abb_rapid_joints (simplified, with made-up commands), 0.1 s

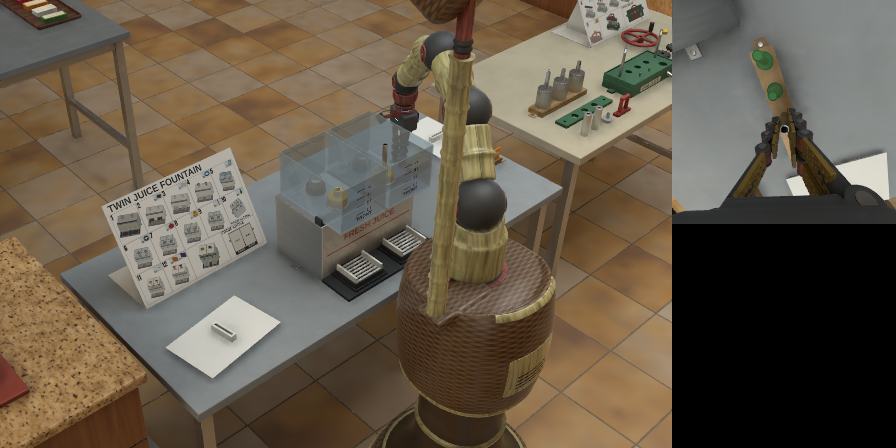R joints 31 41 27 64 0 46 74, 636 -368 80, 1 -1 -100, 96 -27 1, 11. Torso joints 192. Base. Camera -985 1368 1616, 59 -53 -61, -66 -75 1
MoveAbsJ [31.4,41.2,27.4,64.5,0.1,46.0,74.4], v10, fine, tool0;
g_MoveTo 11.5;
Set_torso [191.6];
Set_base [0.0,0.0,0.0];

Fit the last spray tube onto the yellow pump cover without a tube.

MoveAbsJ [31.4,38.4,26.7,65.6,0.1,48.2,74.4], v200, fine, tool0;
g_MoveTo 7.1;
